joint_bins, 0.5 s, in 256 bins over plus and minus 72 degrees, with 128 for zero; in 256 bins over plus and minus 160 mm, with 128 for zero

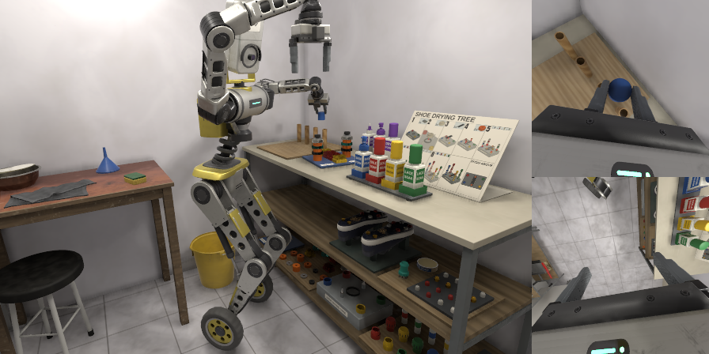R joints 155 32 -128 76 -41 107 68, 406 -225 1238, 0 0 -100, 57 82 0, 110. L joints 80 119 -75 113 -123 89 84, 210 672 1003, 0 64 -77, 100 0 0, 39. Torso joints 363. Base. Camera 704 -1265 1231, -39 87 -30, 92 39 -4

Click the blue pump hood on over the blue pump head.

128 128 128 127 128 129 128 255 128 115 137 152 133 133 128 1 126 128 128 128
